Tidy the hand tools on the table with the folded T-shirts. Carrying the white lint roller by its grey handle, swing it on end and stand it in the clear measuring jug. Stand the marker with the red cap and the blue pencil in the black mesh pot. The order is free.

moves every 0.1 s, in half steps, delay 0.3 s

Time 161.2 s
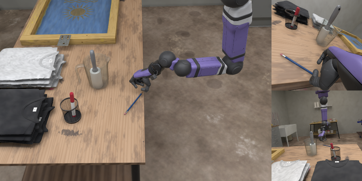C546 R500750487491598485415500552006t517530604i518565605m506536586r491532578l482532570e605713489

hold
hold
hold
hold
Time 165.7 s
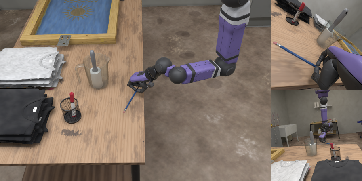C546 R493749486490599504411489544000t518539603i520554602m507532576r492529568l484531560e596714487

R448452483535482506500i500497499m500501498r499500497l501500500
R448452483537482507500
R445452480537482507500
R447454481536484504500
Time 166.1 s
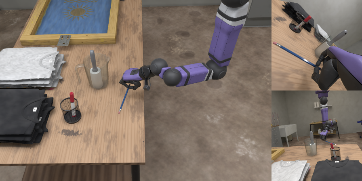C546 R484740484485596522407479530000t518539603i520554603m507532574r492529567l483531559e585715482

R445452480536484504500
R444452477535484506500
R446452478537486507500
R447450476537486507500
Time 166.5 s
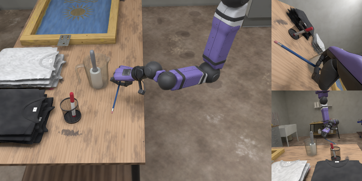C546 R473730481478587543406470513000t518539603i520554603m507533572r492529566l483531559e576714476

R445450475538486505500
R446452474538486505500
R446452474538488505500
R447450472538488505500
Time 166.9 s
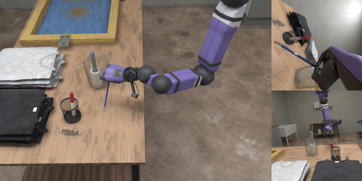C546 R460719476468570563407465492000t518539603i520554603m507533572r492529566l483531559e569712470

R447450472538488505500
R447452472538490505500
R448454470538490505500
R448456470536490504500
